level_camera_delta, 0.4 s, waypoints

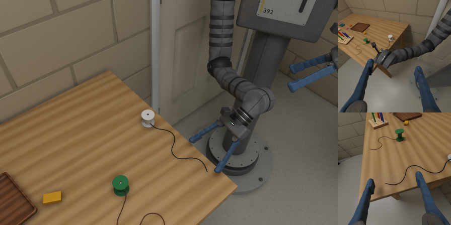R 154 866 558, -65 64 -42, -55 0 84, 124. L 406 625 689, -75 66 10, 36 27 89, 124. Camera 915, 3 76 65, 100 -4 0

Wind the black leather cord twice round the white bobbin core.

R501503499501500499460 L500500500
